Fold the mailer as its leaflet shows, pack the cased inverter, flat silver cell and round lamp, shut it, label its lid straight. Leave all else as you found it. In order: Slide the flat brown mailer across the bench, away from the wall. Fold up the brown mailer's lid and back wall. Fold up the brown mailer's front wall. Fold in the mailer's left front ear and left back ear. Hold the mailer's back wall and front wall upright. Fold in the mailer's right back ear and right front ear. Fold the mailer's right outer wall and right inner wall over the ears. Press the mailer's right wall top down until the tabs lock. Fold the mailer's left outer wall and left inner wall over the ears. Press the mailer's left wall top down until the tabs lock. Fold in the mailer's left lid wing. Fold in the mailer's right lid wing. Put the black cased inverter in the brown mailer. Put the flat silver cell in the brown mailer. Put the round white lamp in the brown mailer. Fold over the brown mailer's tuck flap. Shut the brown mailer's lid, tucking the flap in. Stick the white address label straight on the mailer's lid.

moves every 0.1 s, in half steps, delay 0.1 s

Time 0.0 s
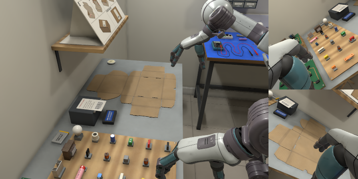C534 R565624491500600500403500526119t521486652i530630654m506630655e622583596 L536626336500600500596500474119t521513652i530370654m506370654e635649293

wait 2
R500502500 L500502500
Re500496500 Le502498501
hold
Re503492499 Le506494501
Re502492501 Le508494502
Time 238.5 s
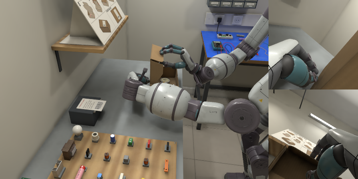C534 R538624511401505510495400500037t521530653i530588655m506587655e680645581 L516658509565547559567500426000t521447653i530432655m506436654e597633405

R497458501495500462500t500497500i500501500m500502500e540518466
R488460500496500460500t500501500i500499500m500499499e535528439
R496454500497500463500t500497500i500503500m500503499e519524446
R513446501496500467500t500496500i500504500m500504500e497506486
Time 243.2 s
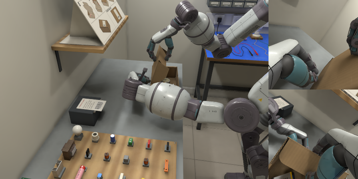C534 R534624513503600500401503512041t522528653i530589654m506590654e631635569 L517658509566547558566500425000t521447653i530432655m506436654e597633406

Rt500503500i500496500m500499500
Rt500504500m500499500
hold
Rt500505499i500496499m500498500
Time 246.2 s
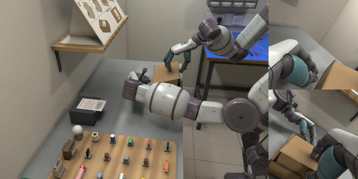C534 R555640509490600501401490512041t521528653i530589654m506591654e660645575 L516658509566547558566500425000t521447653i530432655m506436654e597633406

R514516497498500480500t500493500i500508500m500507500e484498495
R510516499498500485500t500490500i500512500m501512500
R504512500498500487500t500489500i500514499m500510500 L497498498t501498499
R502512501i500513499m500504500 L481488481500496507500t500504500i500498500m500496500
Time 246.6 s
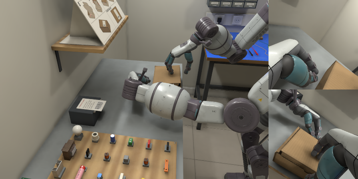C534 R559642508503600500401503512057t521521653i530598654m506599654e657644573 L516657509566547558566500425000t521447653i530432655m506436654e597633406

R499510502 L457476462499492513500t500514500i500490500m500488500
R500508500i500500501m500500501 L436472447497486524500t501517501i500487501m500482501
R500502500i500495501 L426476445495480535500t500518500i500486500m500486500
R500484500i500493501 L431482440492474540500t500511500i500492500m500490500
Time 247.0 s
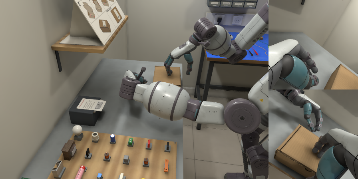C534 R559644509506600499401506512073t521513653i530610654m506603654e657644573 L508654503558554561570506428012t521457653i530424655m506425654e595631402

R500466500t500503500i500497500m500499500 L444482434491470539500
R498460503500496500500t500506500i500496500m500495500 L460482424488468539500
R494468506500488500500t500510500i500494500m500491500 L475480417485466540500
R489480514500478500500t500511500i500491500m500489500 L491478415482462541500
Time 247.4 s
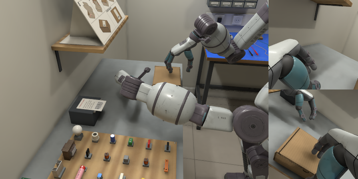C534 R559639509506600499401506511067t521515653i530604654m506602654e654644572 L495651489529570565579521442032t521468653i530416655m506416654e601632391

R484486526497468501500t500510500i500490500m500489500 L498476415482462541500
R478490536497456501500t500509500i500489500m500489500 L503478415483462539500
R473494540498446503500t500508500i500489500m500490500 L501480417482462538500
R472498542498442503500t500507500i500489500m500495500 L497484421481460540500
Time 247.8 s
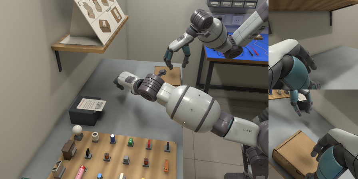C534 R556635513506600500401506489043t521527653i530593654m506588655e653639581 L492646471490581558583538460032t521468653i530416655m506416654e616635375

R471498543496442502500t500502500i500495500m500496500 L488488423481460540500
R471498543496442502500t500503500i500496500 L480494429482460541500
R470498545496442502500i500499500 L469500435482460541500
R470498545496442502500t501509498i500494499m500496499 L459512445482462538500
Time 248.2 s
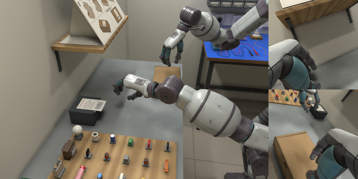C534 R550635522504600502414504450029t521533653i530583654m506582655e652630594 L488643454453579539578557477032t521468653i530416655m506416654e633644377

R469496544496442502500t500501500i500499500m499500500 L450518455484466535500
R469498544496442502500m500501500 L451524473487474525500
R470498542497442501500 L461524488491484515500
R472498542497442501500 L476516497496492507500
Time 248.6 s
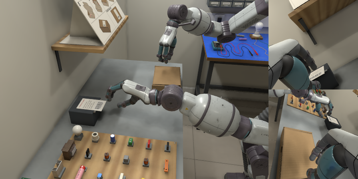C534 R544634531501600501442502419024t522536653i530580654m505580654e647622602 L479644443430569518567573486032t521468653i530416655m506415654e640652397

R474496538497446501500
R484498526497466501500
R494498510500486500500
hold
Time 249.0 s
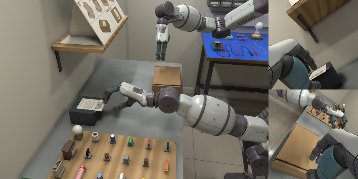C534 R539633538500600499473499404026t521535653i530581654m506581654e640616604 L475646443427567514565575487032t521468653i530416655m506415654e640653403

R500500500
hold
hold
R500502500 L498500499
R500502500 L497500498
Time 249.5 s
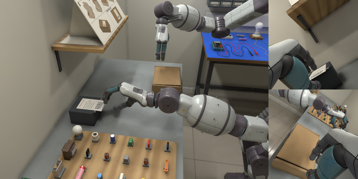C534 R539633538500600500474500403026t521535653i530581654m506581654e639615604 L475646443427567514566574487032t521468653i530416655m506415654e640653403

R500502500
hold
hold
R521506457500502500500 L484506504t500499500i500501500m500501500
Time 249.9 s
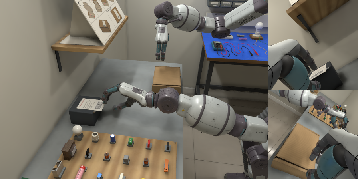C534 R539634538500600500474500403026t521535653i530581654m506581654e639615604 L475646442427567514566574487032t521468653i530416655m506415654e639653402

R543510414e511532474 L465514507
R554514388500502500500 L454516507
R551512393500504500500 L455516505
R542512411 L459508506
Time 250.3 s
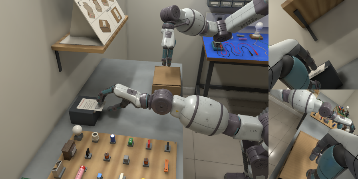C534 R547636522500600500473500404026t521535653i530581654m506581654e641620600 L468649443427567514566574487030t521467653i530417655m506416654e634652404

R534514432 L467504508t500499500i500502500m500502500
R521518461 L481496505t500496500i500506500m500505500
R511522481 L495496501
R503528495 L503494499t500496500i500506500m500505500
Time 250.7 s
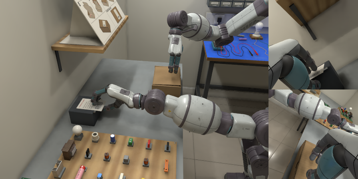C534 R553639510500600501472501404026t521535653i530581654m506581654e642625595 L462650445427567514566574487025t522465653i530420655m506419654e628650405

R501534498 L503494499t500496500i500506500m500505500
R500534500 L503496499i500506500m500505500
R500522500 L501494498t500496500i500506500m500505500
R498490499 L503494499t500496500i500506500m500505500
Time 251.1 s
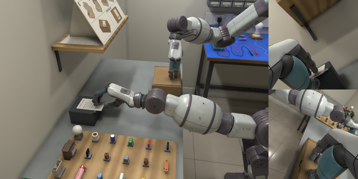C534 R553645509500600500472500404026t522535653i530581654m506581654e645627594 L463648444427567514566574487014t522461653i530427655m506425655e628650405

R496460507 L502496501i500506500m500505500
R478454536 L502496501t499496500i500506499m500505500
R460470569 L500498500t499496500m500505500
R450484589 Lt500496500i500502500m500505500
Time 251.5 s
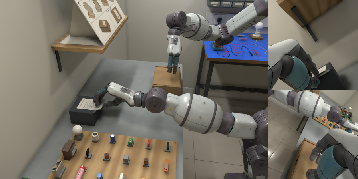C534 R551639513500600500472500404026t522535653i530581654m506581654e642625596 L463647444427567514565575487004t522457653i530434655m506431655e628650405

R448484593 Lt500495500i500501500
R448482590500502500500e486474519 L503496499t500498499i500503499m500501499
R452484583 L508492498t501495498i500505498m500501499
R470490554 L511490497t501492497i499507497m500503498
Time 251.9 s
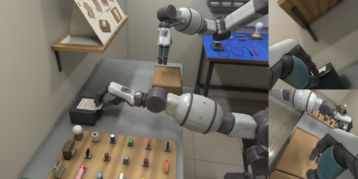C534 R540635532500600500471500404026t522535653i530581654m506581654e640619601 L464647444427567514565574487001t521455653i530434655m506434655e629650405

R488496521 L514486497i499507497
L518468497t501492498
L522448495m500503499
L524432496
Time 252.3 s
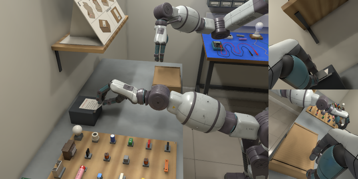C534 R537635537500600500471500404026t522535653i530581654m506581654e639617602 L467642444427567514566574487000t522453652i529436654m506435654e631651404

L528426496t500494498
L534430502
L544442508502500501500
L556456523503498502500e535514512
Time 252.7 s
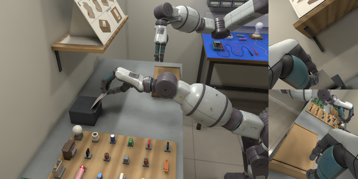C534 R537635537500600500471500404026t522535653i530581654m506581654e639617602 L474626444427567514565575487000t521453652i529436654m506435654e633651403

L568468539505496503500e543516510
L573478556505494503500e552516511
L579490567507494504500e557516514
L582496573508494507500e561514519
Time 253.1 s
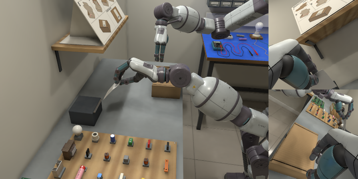C534 R537634537500600500471500404026t522535653i530581654m506581654e639617602 L489621454425564514564577493000t521453652i529436654m506435654e643654405

L584500574506496506500e563514520
L582496573506496506500e559510519
L582500573509494505500e553510516
L582502573509494505500e549508511
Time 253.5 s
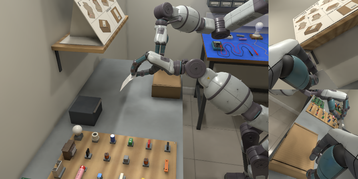C534 R537635537500600500471500404026t522535653i530581654m506581654e639617602 L504621467422561514561579498000t521453652i529436654m506435654e653656409

L582500573507494504500e542504507
L582496573507494504500e534500502
L583498576507494504500e524500496
L581502575507494504500e510500487
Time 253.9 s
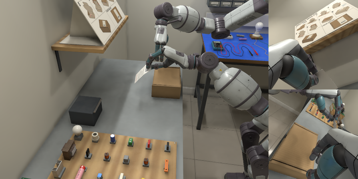C534 R537634537500600500471500404026t522535653i530581654m506581654e639617602 L521620483419557514558581505000t521453652i529436654m506435654e662658411

L580500572507496504500e494498482
L580500572507496504500e480498479
R500500500 L580502572507494504500e465496484
L576508572507494504500e450494486
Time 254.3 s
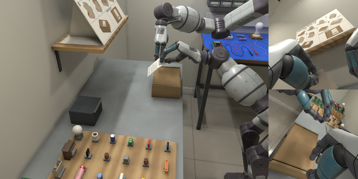C534 R537635537500600500471500404026t522535653i530581654m506581654e639617602 L538620498417554513555583512000t521453652i529436654m506435654e663657408

L568516565507496504500e462496498
L545522546503498502500e487500511
L523522528502498501500e503502514
L508520514
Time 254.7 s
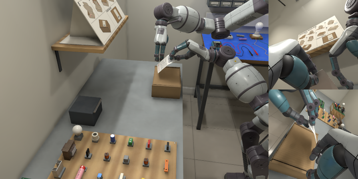C534 R537635537500600500471500404026t522535653i530581654m506581654e639617602 L550623510415550513552584517000t521453652i529436654m506435654e657657407

L502520508
L499514502
hold
hold
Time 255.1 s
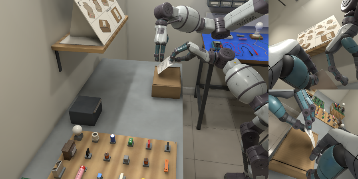C534 R537635537500600500471500404026t522535653i530581654m506581654e639617602 L551626511415550513552584518000t521453652i529436654m506435654e658657409

hold
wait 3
R500498500
Lt499494498i500505499m500503498
hold
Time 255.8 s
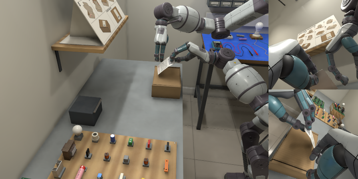C534 R537635537500600500471500404026t522535653i530581654m506581654e639617602 L551626511415550513552584517000t521453652i529436654m506435654e658657408

hold
L500514500490506508500
L500528500481512516500
L499538497476516520500
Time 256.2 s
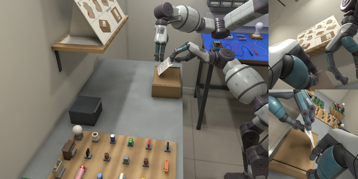C534 R537634537500600500471500404026t522535653i530581654m506581654e639617602 L551627511414549513551585515000t521453652i530437655m506436654e657657407

L499534497477514519500
L499532497486510512500
L502526501495504504500
L506526501
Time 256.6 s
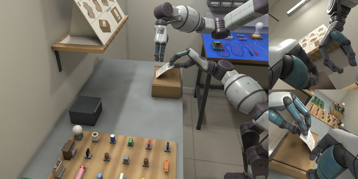C534 R537634537500600500471500404026t522535653i530581654m506581654e639617602 L550633511409540514540592498000t521453652i530437654m506436654e653654396

R501502494 L509524501
R500510458 L511526497e503498490
R500518416 L509526496
R498522391500498500500 L509528496
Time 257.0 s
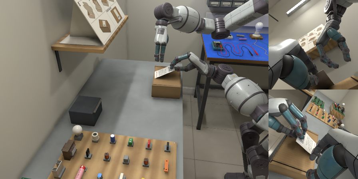C534 R537635534500600500471500404026t522535653i530581654m506581654e638617601 L552638511410540514540592497000t521453652i530437654m506436654e654654395

R498522396 L511526497
R498520431 L507516500
R498520464
R498520485
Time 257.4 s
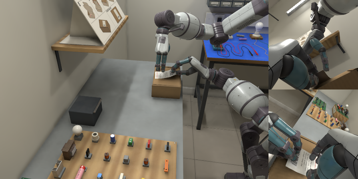C534 R537640514500600500472501404026t522535653i530581654m506581654e633622592 L554644510410540514540592497000t521453652i530437654m506436654e655654393

R498524487
R499524490
R500524496 Lt499495498i500503498m500501499
R501516498 L500498500t500498500i500501500m500501500
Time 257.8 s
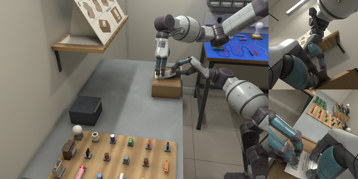C534 R537644511500600500472500404026t522535653i530581654m506581654e633624589 L554643510410540514540591497000t521453652i530437654m506436654e655654394

L500494500t500499500i500499500m500499500
L500492500t501500500
R499510502 L498492499t500499499i500499500m500498500
L497492501t500500499i500498500m500498500
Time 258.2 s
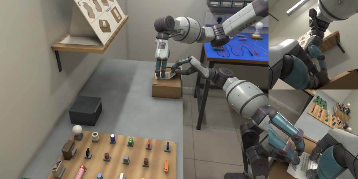C534 R537645511500600500472500404026t522535653i530581654m506581654e633624589 L553643510410540514540591497001t521457654i530436654m506435653e655654394

Rt499500500 L497490501t500500499i500496500m500496500
L499490502t500504499i500491500m500491500
L500490500t500508499i500486501m500488501
L500492500t501510499i500487500m500488501
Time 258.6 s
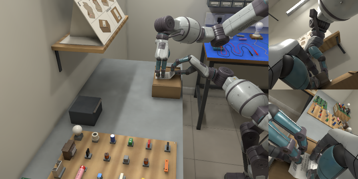C534 R537645511500600500472500404026t522535653i530581654m506581654e633624589 L553642510410540514540591497009t521461653i530432654m506431653e655654394

L498492499t501508499
hold
hold
Ri500500501 Lt501498499
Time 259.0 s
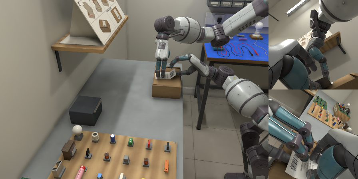C534 R537645511500600500472500404026t522535653i530581654m506581654e633624589 L553640510410540514540592497034t521474653i530419654m505419654e655654394

Rt499500501 Lt501497500
Lt500496500
Lt500495500
Lt500495500
